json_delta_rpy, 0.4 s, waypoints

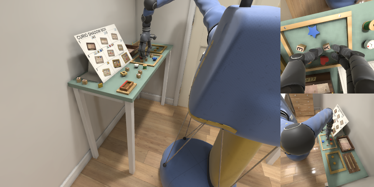R 566 -345 851, 0 1 -100, 26 97 0, 27, tips 0 -26 177, 15 24 178, -15 24 178. Base. Camera 187 748 1258, 30 -77 -56, -93 -37 1

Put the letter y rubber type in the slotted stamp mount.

{"arm": {"position": {"x": 3.8, "y": -5.8, "z": -18.1}, "rotation": {"roll": 0.0, "pitch": 0.0, "yaw": -0.4}, "thumb": {"thumb_x": 0.0, "thumb_y": 0.1, "thumb_z": 0.1}, "index": {"index_x": 0.0, "index_y": 0.4, "index_z": 0.1}, "middle": {"middle_x": 0.0, "middle_y": 0.4, "middle_z": 0.1}}}
